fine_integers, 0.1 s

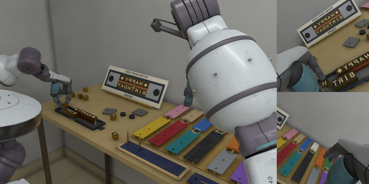R 651 -320 287, 0 0 -100, 100 0 0, 119, tips 21 -14 152, 30 130 154, 6 130 155. L 647 348 58, 3 0 -100, -100 -8 -3, 8, tips 21 -38 153, 24 -76 155, 9 -55 79. Base. Camera 25 -616 562, 71 59 -38, 64 -77 1
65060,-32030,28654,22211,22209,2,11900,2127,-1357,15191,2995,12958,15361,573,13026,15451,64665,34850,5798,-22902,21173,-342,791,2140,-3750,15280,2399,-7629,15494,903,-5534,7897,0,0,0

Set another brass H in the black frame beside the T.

65057,-32028,28654,22211,22209,1,11900,2124,-1353,15192,2996,12954,15362,572,13022,15453,64897,34761,4800,-23050,20756,-681,0,2257,-4909,14992,2473,-6590,15209,903,-5536,7888,-8,7,0
